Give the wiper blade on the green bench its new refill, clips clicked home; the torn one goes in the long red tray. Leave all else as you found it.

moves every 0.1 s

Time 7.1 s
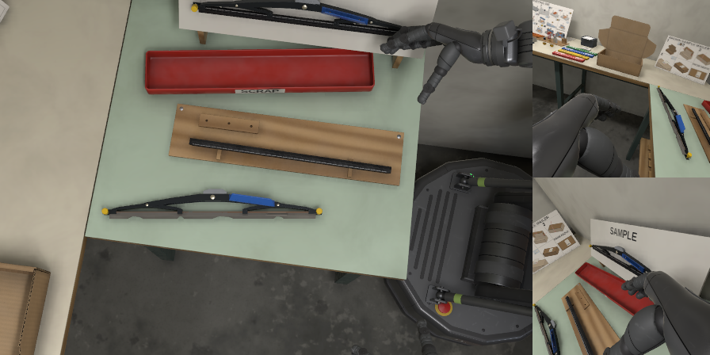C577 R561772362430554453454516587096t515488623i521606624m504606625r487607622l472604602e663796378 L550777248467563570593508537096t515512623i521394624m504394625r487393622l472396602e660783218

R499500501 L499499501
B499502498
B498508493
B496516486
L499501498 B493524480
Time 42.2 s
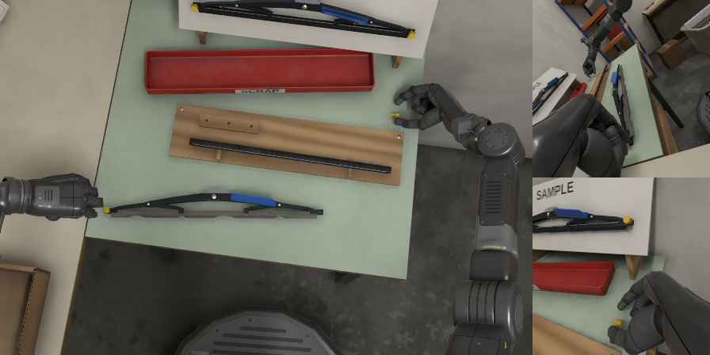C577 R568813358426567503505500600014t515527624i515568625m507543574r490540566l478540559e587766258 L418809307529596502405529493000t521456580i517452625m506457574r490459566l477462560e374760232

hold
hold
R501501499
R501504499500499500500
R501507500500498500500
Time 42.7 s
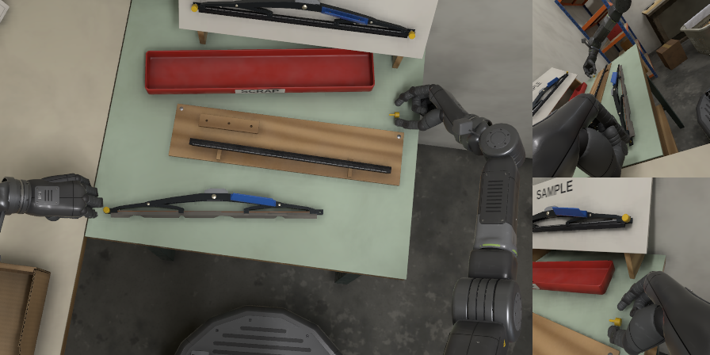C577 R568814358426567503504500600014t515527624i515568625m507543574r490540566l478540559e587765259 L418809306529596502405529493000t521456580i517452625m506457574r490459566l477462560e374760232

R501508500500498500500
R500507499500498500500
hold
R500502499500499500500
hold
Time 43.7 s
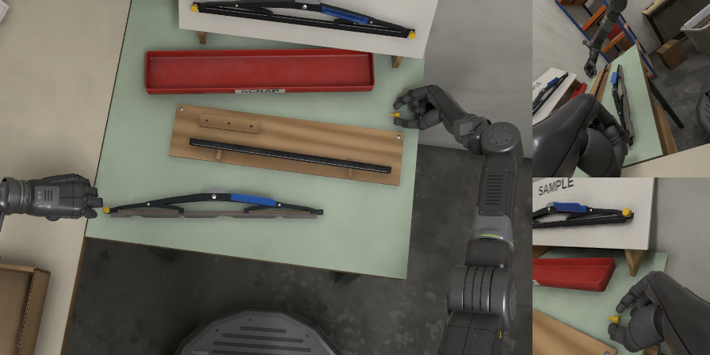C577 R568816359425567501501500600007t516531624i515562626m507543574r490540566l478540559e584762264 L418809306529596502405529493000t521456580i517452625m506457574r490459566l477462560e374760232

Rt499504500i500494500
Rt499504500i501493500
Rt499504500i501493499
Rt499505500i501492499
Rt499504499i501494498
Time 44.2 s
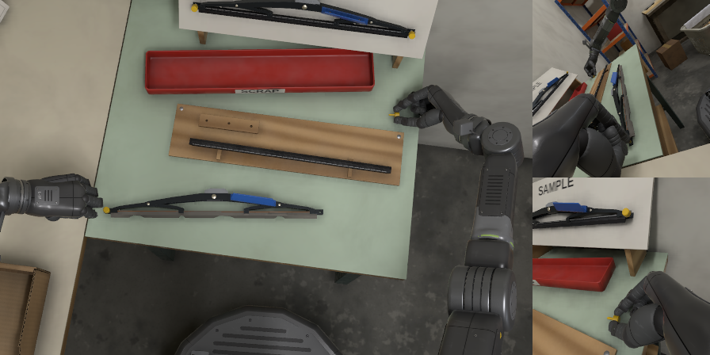C577 R568816358425566501501500600001t516534625i516556627m507543574r490540566l478540559e584762264 L418809306529596502405529493000t521456580i517452625m506457574r490459566l477462560e374760232

Rt500509497i502488496m500500498r500500498l501500499
Rt500515494i503483493m500500497r500500497l501500497
Rt501517493i503485493m500500497
Rt500517494i502487494m500500497r500500497
Rm500500497r500500497l500500498
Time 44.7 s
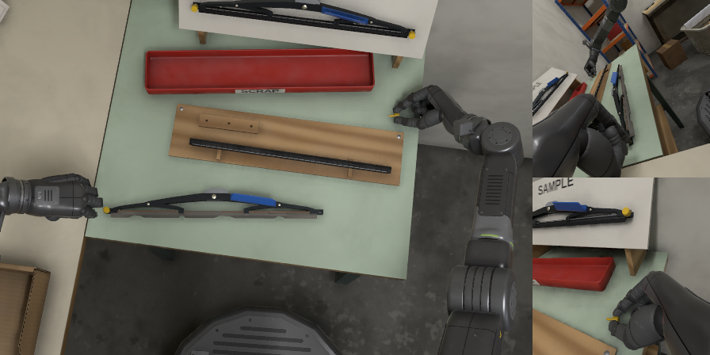C577 R568816358425567501501500600000t516534624i517554626m507544570r490540562l479540556e584762264 L418809306529596502405529493000t521456580i517452625m506457574r490459566l477462560e374760232

Rm500500497l501501498
Rm500500497r500500497l501501498
R501499499m500500497l500501498
R501493499i503485494m500500497r500501497l500500498
R499483499
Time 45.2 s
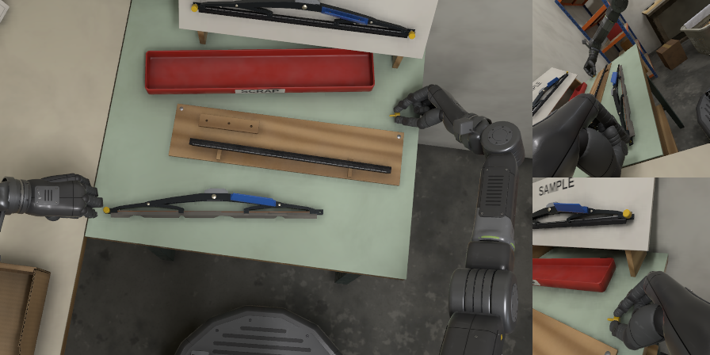C577 R568815358426567501501500600000t515534624i517554626m507544566r490540558l479541553e585763263 L418809307529596502405529493000t521456580i517452625m506457574r490459566l477462560e374760232

R494471498t502511497i502489496m500500497r500501498l500501498
R482470496t503507498i500493497m500501498
R464478494t504509498i500492497r499501499
R451486494t503511497i501490497m500501499e499513487
R447489494t502513496i502488496r499501499
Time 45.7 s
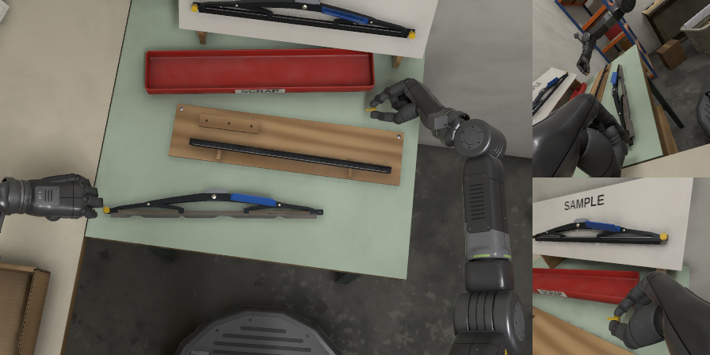C577 R551803357426567501501500600000t516535624i516555626m507545563r490542557l478542551e588769255 L418809306529596502405529493000t521456580i517452625m506457574r490459566l477462560e374760232

R447491494t501514496i502486495r500502499
R447493493t501512496i502488495
R455493494502499497500t501510497i502489496
R469495495504496492500t501507498i501493498
R479496497506493488500m500500501r500500501
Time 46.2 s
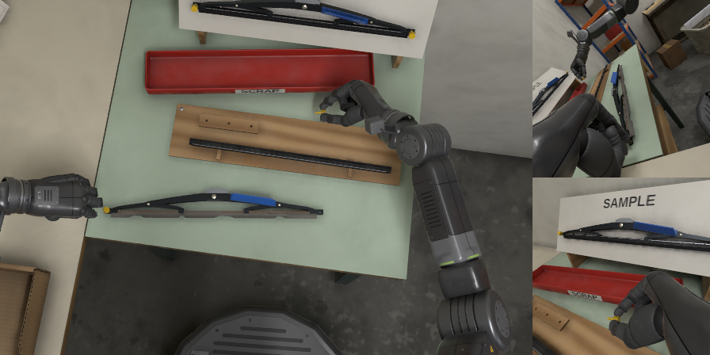C577 R529801354431573501497497600001t516535624i516556626m507545563r490543556l478542551e584772254 L418809306529596502405529493000t521456580i517452625m506457574r490459566l477462560e374760232

R485497498508492486500i501492497l500500501
R486498498508492485500
R486498497508493485500
R485498497508493485500
R485499497508492485500
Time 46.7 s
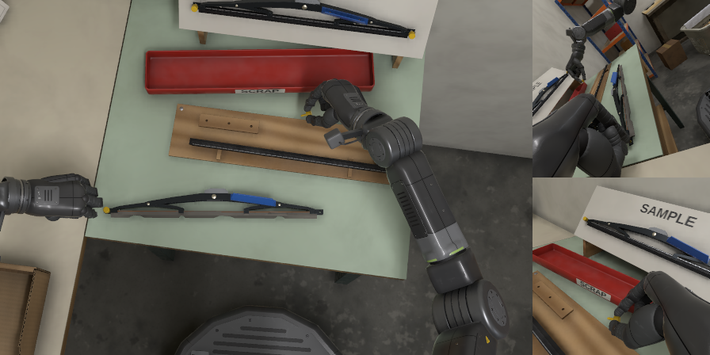C577 R521801354454589504481486597001t516534624i516555626m507545564r490543557l478542552e582770257 L418809306529596502405529493000t521456580i517452625m506457574r490459566l477462560e374760232

R485498497507492485500
R486499497507493485500
R486499497508493485500
R485500497508492485500
R485500497508492485500
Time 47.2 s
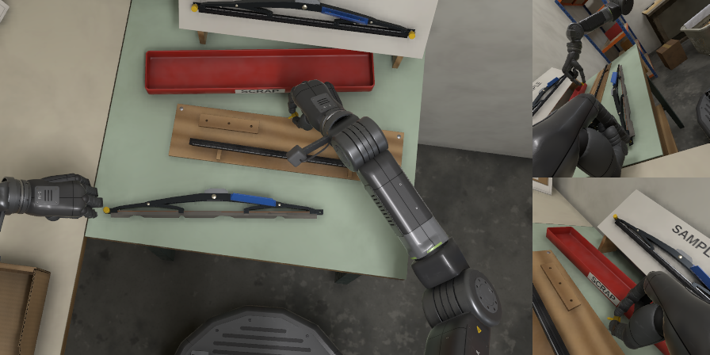C577 R514802353479597512463481591001t516534624i516555626m507545564r490543557l478542552e578769261 L418809306529596502405529493000t521456580i517452625m506457574r490459566l477462560e374760232

R485500497507493486500
R485500496507493486500
R485500496508492485500
R485500496508492485500
R485500497508493485500
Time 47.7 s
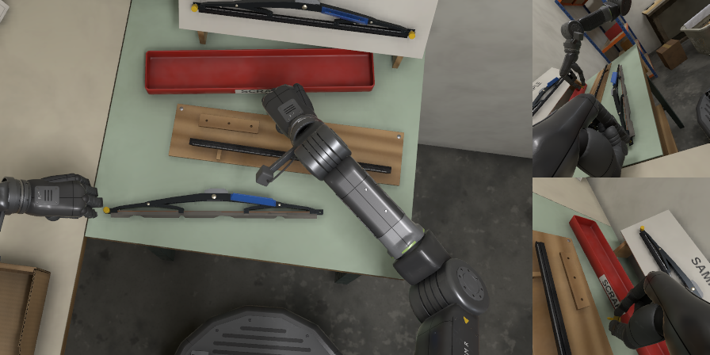C577 R506802352504597524445482582001t516534624i516555626m507545564r490543557l478542552e573767264 L418809306529596502405529493000t521456580i517452625m506457574r490459566l477462560e374760232

R486501497508493485500e489495508
R485501496507492485500
R486501496507492485500
R485501496508493485500
R486502496508493485500
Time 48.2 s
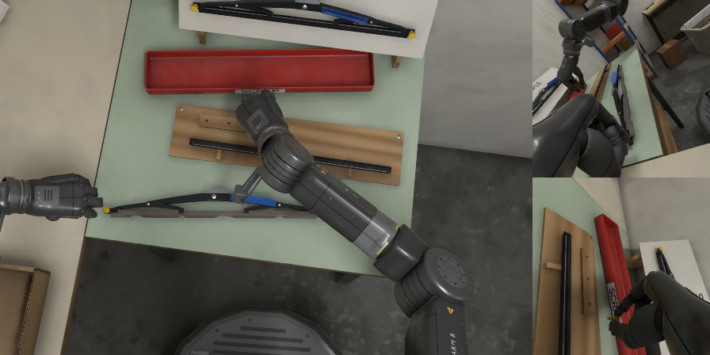C577 R499803352526588539431489571001t516534624i516555626m507545564r490543557l478542552e567765268 L418809307529596502405529493000t521456580i517452625m506457574r490459566l477462560e374760232

R485501496508492485500
R487502497507493486500
R489503496507493487500
R492505497505495490500
R494507498503497494500
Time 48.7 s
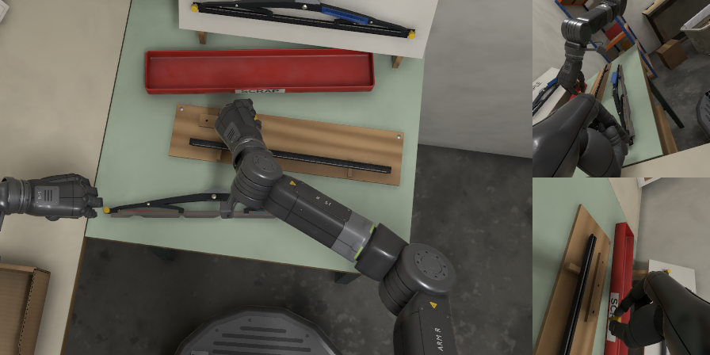C577 R493805351540576552422499562001t516534624i516555626m507545564r490543557l478542552e560765270 L418809306529596502405529493000t521456580i517452625m506457574r490459566l477462560e374760232

R497510498502499497500
R499513498
R501510499
hold
R501500499
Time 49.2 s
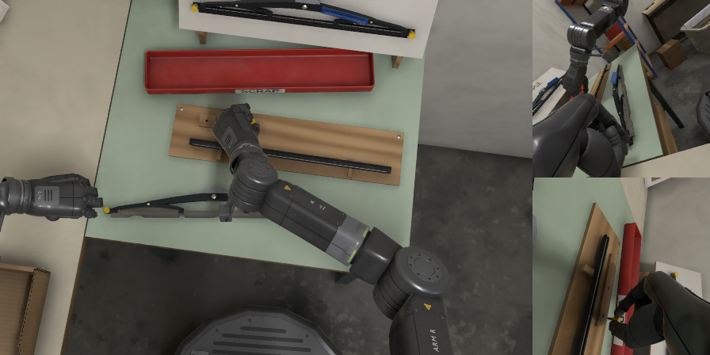C577 R492809351541574553421500562001t516534624i516555626m507545564r490543557l478542552e558766269 L418809306529596502405529493000t521456580i517452625m506457574r490459566l477462560e374760232

hold
hold
R500499499
R499501499499500500500
R499503499
R500504499499500500500
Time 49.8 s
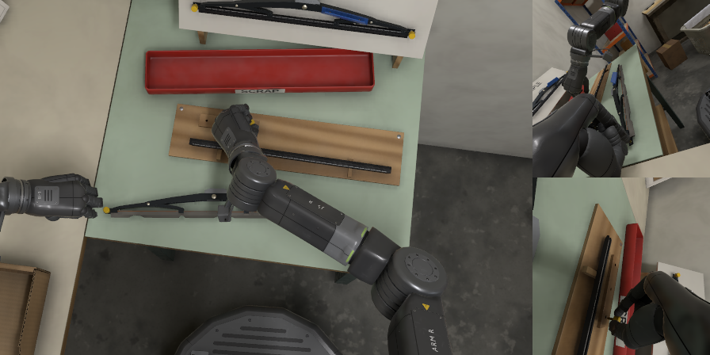C577 R492811351541575552421501562001t516534624i516555626m507545564r490543557l478542552e557766269 L418809306529596502405529493000t521456580i517452625m506457574r490459566l477462560e374760232

R500504499
R500504499
R500503499
hold
hold
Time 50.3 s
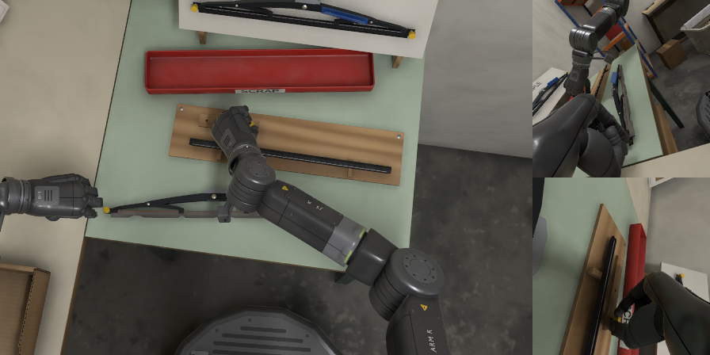C577 R492813351541575552421501562001t516534624i516555626m507545564r490543557l478542552e556767268 L418809306529596502405529493000t521456580i517452625m506457574r490459566l477462560e374760232

hold
Rt501504499i501496499
Rt500499500i500499500
Ri500501500
Rt500498500i500501500
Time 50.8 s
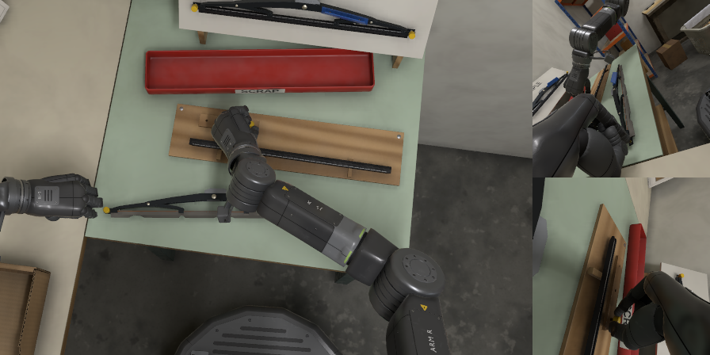C577 R492813351541575552421501562003t516533624i516557626m507545564r490543557l478542552e556767268 L418809306529596502405529493000t521456580i517452625m506457574r490459566l477462560e374760232

Rt500498500i500502500
Rt500497500i499503500
hold
Rt500500499i499504500m500501503r500499502l500499501
Rt500502500m500499506r500497504l501497503
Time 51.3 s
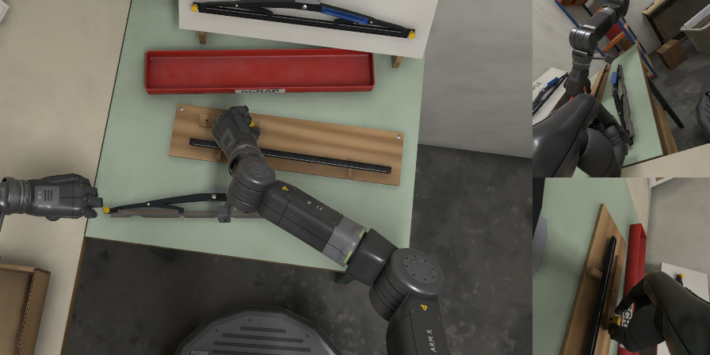C577 R492813351541575552421501562007t516531624i515560626m507545565r490542558l478541553e556767268 L418809306529596502405529493000t521456580i517452625m506457574r490459566l477462560e374760232

Ri500502499m500499504r500499504l500499503
Rt500499500i500503499m500497505l501498504
Rm500499504r500500502
Rt499498500m499500505r500500502l501499503
Rm499500502r500500502
